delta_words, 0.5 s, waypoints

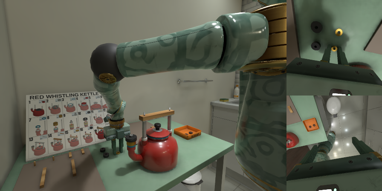R 499 -66 825, -2 100 2, 84 1 54, 110. L -119 332 559, 0 100 0, 84 0 54, 21. Base. Camera 345, 0 13 99, 100 0 0

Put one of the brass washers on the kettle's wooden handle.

R right 0 L right 0 close 5 B500500500
